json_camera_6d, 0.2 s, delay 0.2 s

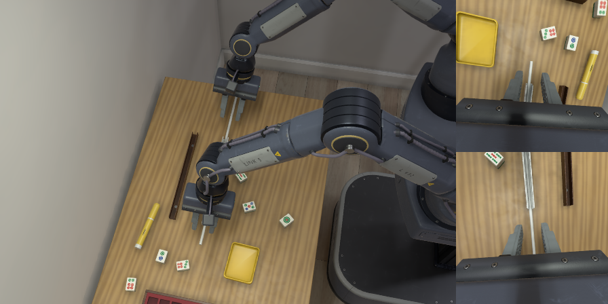R 7 -101 1353, -16 72 67, -97 -23 2, 30. L -58 174 1211, -15 68 72, -98 -21 -1, 30. Camera 2019, -4 -46 -89
{"right": {"position": [0.007, -0.101, 1.353], "rotation": [-0.165, 0.651, -0.741, -0.974, -0.227, 0.017], "gripper": 0.030}, "left": {"position": [-0.058, 0.174, 1.211], "rotation": [-0.140, 0.708, -0.692, -0.978, -0.208, -0.014], "gripper": 0.030}}

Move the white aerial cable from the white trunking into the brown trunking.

{"right": {"position": [0.002, -0.095, 1.358], "rotation": [-0.164, 0.670, -0.724, -0.975, -0.223, 0.014], "gripper": 0.030}, "left": {"position": [-0.062, 0.176, 1.219], "rotation": [-0.165, 0.676, -0.718, -0.974, -0.225, 0.012], "gripper": 0.030}}
